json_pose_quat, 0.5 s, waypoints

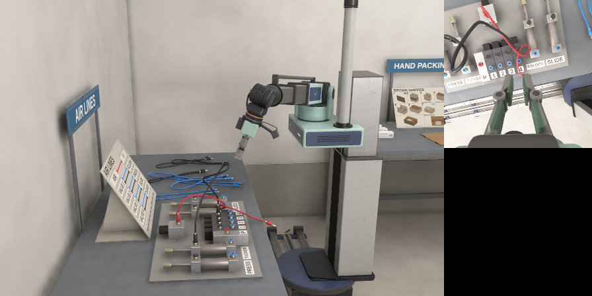R 486 651 1103, 35 -7 -94, -19 -98 1, 15. Base. Camera 632 2211 1591, -5 -96 -28, -100 6 -1
{"arm": {"position": [0.486, 0.651, 1.103], "rotation": [0.021, 0.979, -0.092, 0.178], "gripper": 0.015}, "base": [0.000, 0.000, 0.000]}

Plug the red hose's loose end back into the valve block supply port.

{"arm": {"position": [0.446, 0.637, 1.059], "rotation": [0.006, 0.991, -0.104, 0.080], "gripper": 0.025}}
